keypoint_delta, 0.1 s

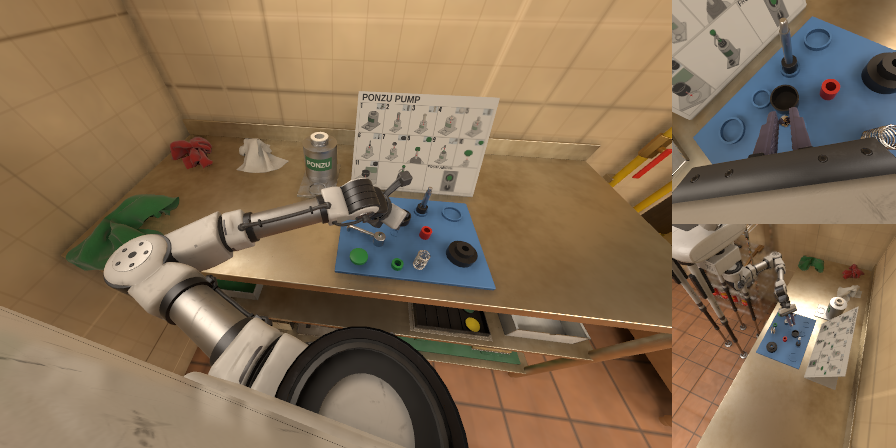R 160 452 418, 52 70 49, 69 -1 -72, 17. Base. Head 16 50. Camera 1413, 0 76 64, 100 0 0

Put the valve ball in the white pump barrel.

R479476531480500511480500525 B500500500 E500500
